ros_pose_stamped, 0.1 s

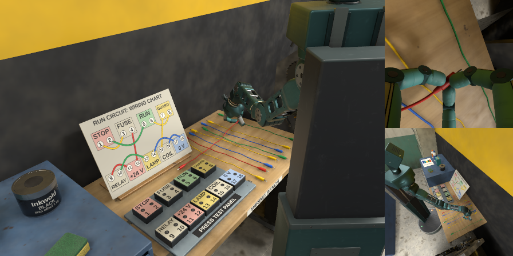R 687 119 42, 40 -30 -86, -19 -95 25, 9, tips 0 -14 136, 9 5 134, -13 7 136. Base. Camera -655 310 757, 87 3 -48, 1 -100 -4
pose: {position: {x: 0.6875, y: 0.1187, z: 0.0418}, orientation: {x: 0.963, y: -0.065, z: 0.218, w: 0.143}}
gripper: {position: 0.0092}
thumb: {thumb_x: 0.0000, thumb_y: -0.0139, thumb_z: 0.1358}
index: {index_x: 0.0088, index_y: 0.0051, index_z: 0.1336}
middle: {middle_x: -0.0128, middle_y: 0.0074, middle_z: 0.1361}
base: {forward: 0.0000, left: 0.0000, turn_left: 0.000}

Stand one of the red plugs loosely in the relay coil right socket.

pose: {position: {x: 0.6876, y: 0.1187, z: 0.0415}, orientation: {x: 0.963, y: -0.065, z: 0.218, w: 0.143}}
gripper: {position: 0.0000}
thumb: {thumb_x: 0.0000, thumb_y: -0.0112, thumb_z: 0.1343}
index: {index_x: 0.0085, index_y: 0.0051, index_z: 0.1338}
middle: {middle_x: -0.0081, middle_y: 0.0048, middle_z: 0.1331}
base: {forward: 0.0003, left: 0.0000, turn_left: 0.000}
